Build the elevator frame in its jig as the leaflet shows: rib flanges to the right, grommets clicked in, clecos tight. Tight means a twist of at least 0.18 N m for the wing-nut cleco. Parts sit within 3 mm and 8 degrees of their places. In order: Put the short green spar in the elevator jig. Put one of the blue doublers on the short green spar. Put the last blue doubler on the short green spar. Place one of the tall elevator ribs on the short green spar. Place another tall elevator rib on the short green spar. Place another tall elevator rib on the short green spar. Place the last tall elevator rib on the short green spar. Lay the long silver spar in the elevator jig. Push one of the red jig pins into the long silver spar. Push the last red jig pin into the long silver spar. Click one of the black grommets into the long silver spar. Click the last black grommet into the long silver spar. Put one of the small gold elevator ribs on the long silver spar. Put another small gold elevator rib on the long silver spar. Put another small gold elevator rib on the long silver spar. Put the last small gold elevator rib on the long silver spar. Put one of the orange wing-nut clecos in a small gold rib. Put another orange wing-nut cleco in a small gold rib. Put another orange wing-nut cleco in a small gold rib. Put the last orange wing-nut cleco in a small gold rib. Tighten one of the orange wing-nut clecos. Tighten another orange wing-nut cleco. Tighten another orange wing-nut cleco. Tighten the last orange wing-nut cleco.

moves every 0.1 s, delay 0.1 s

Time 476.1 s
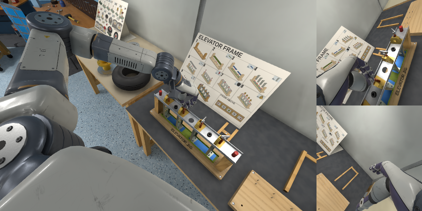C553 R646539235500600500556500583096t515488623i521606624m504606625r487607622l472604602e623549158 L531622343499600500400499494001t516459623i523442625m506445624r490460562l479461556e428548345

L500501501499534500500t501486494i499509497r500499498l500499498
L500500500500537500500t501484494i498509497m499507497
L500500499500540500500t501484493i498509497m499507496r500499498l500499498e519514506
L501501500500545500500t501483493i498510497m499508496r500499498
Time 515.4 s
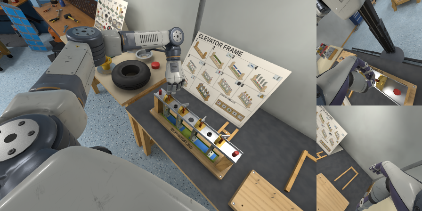C553 R646538235500600500556500583096t515488623i521606624m504606625r487607622l472604602e623549159 L514620362501600499499501600003t516463623i523443625m506447624r490460566l479461559e448559349

L500500500501541500500t500504501i501497500m501494502r500501501l500500501e526496501
L500500500500526500500t500507501i501495500m501492502r500500502
L500500500500510501500t499508501i500494501m500492501
Lt499509500i500492500m500491500
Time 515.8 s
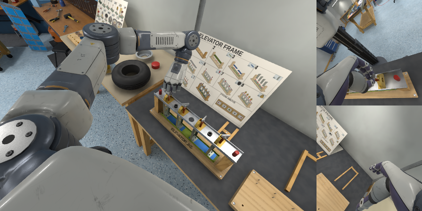C553 R646538235500600500556500583096t515488623i521606624m504606625r487607622l472604602e624549159 L514619362501600499550500586008t516465624i524440625m506444625r490460565l478461559e458557350

Lt499504500i500495500
Li500498499
hold
L500497500500487500500
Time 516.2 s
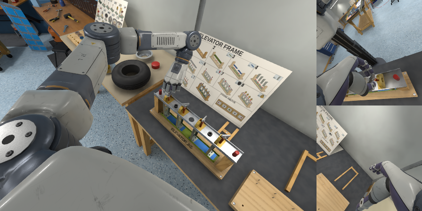C553 R646538235500600500556500583096t515488623i521606624m504606625r487607622l472604602e624549159 L514619362500600500552500586022t515472624i524434625m506435625r490460566l478461559e459557350

L500490500501465500500e478497500
L499489500501448500500e464496499
L498493500500443500500e455498496
L498498500499443499500e451501493
